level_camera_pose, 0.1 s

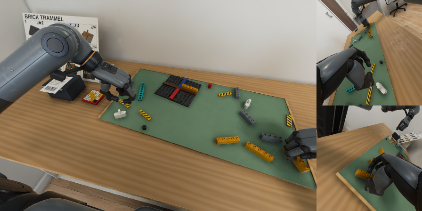R 428 429 177, 0 100 0, -99 0 14, 4, tips 17 31 107, 25 58 109, 6 44 70, -13 40 62. L -124 334 331, 0 100 1, -100 0 3, 7, tips 17 -30 107, 25 -63 109, 6 -44 75, -13 -40 67. Base. Camera 457, 0 73 68, 100 0 0
R607607294500600500401500514004t500500500i500500500m500500500r500500500 L469583333500600501400500503007t500500500i500500500m500500500r500500500 B500500500

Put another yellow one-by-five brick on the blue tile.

R606602296500600500401500515000t501503499i500497499m500500497r500500498 Lm500500499r500501500
